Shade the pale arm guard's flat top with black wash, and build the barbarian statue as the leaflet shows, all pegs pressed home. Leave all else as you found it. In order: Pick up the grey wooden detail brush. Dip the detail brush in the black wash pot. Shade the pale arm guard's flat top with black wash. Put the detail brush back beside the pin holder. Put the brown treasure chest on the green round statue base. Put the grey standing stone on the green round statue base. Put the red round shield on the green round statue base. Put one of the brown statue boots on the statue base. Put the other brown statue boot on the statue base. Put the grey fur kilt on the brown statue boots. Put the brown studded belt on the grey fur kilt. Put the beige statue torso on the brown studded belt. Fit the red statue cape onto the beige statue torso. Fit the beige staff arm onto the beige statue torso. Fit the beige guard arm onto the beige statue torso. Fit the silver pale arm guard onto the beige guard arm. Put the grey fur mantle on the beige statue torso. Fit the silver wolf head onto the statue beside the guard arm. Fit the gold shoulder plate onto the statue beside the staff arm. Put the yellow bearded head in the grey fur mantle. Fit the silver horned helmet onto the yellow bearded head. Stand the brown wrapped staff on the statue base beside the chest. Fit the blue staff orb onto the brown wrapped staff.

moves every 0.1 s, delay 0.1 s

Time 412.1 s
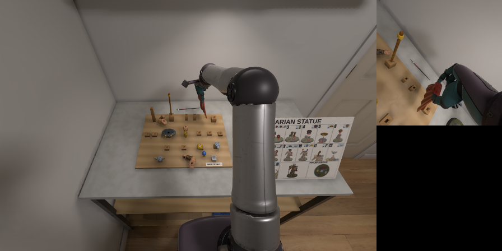C548 R514645430512599504462501592021t515521624i516571625m506545563r490543556l478542551e537557324

R504498500500475501500
R504498501500475501500
R504499500500475500500t502513498
R504499501500475500500
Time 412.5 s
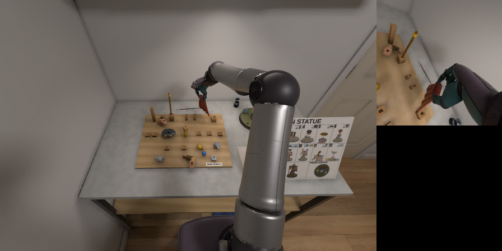C548 R514645431510599507440501580021t515521624i516571625m506545563r490543556l478542551e549562327

R504499501500475500500
R504499501500475501500
R504499500500475501500
R504499500500475500500
